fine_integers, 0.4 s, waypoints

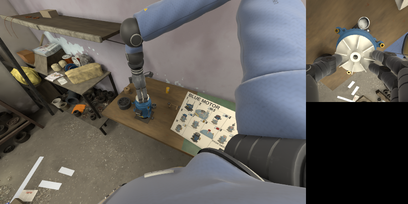R 593 -116 230, 1 -2 -100, -100 2 -1, 58, tips 0 -42 177, 15 40 178, -15 37 178. Base. Head -20 49. Camera 130 -32 709, 61 -22 -76, -34 -94 0
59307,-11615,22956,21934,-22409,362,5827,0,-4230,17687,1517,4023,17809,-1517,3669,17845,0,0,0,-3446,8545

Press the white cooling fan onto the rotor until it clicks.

59339,-11591,22036,21942,-22416,366,4335,0,-1862,17095,1517,2211,17401,-1517,2010,17443,3,-2,-1,-3432,8529
